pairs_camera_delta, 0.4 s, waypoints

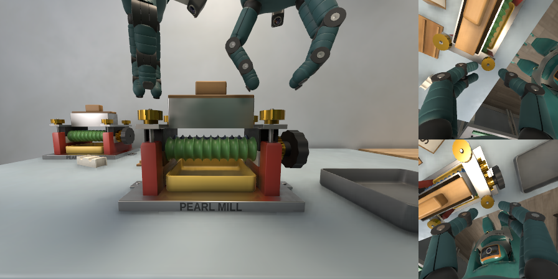R 83 -80 176, 0 100 9, 93 3 -37, 36, tips 0 -27 145, 12 26 147, -12 26 147. L -79 -75 180, 1 99 11, 40 9 -91, 35, tips 0 27 146, 12 -25 146, -12 -25 146. Base. Head 1 6. Camera 106, 0 -99 -10

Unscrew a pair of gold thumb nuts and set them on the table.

R: position x=-2 y=+35 z=+7 rotation rx=+0.1 ry=-1.4 rz=-0.1 grip=+1 thumb thumb_x=+0 thumb_y=+0 thumb_z=+0 index index_x=+0 index_y=+0 index_z=+0 middle middle_x=+0 middle_y=+0 middle_z=+0 | L: position x=+3 y=+31 z=+3 rotation rx=+0.0 ry=+0.5 rz=+0.0 grip=+1 thumb thumb_x=+0 thumb_y=+0 thumb_z=+0 index index_x=+0 index_y=+0 index_z=+0 middle middle_x=+0 middle_y=+0 middle_z=+0 | base forward=+0 left=+0 turn_left=+0.0 | head pan=-0.2 tilt=+0.0
